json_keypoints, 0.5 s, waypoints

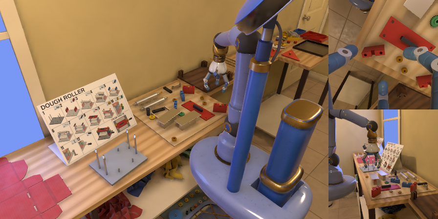R 340 -196 198, 0 0 -100, 100 2 0, 75, tips 0 -51 147, 37 21 147, -37 21 147. Base. Camera -395 796 909, 62 -53 -58, -66 -75 -1
{"arm": {"points": [340.2, -196.4, 318.1, 292.4, -196.7, 198.3, 387.1, -195.3, 198.0], "thumb": [0.0, -51.0, 147.1], "index": [36.9, 21.1, 147.1], "middle": [-37.0, 21.2, 147.1]}, "base": [0.0, 0.0, 0.000]}

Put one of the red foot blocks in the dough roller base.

{"arm": {"points": [338.3, -247.3, 228.8, 314.6, -226.7, 108.6, 363.2, -268.5, 109.0], "thumb": [0.0, -33.0, 146.6], "index": [23.2, 13.2, 145.1], "middle": [-23.2, 13.2, 145.0]}, "base": [0.1, 0.1, 0.000]}
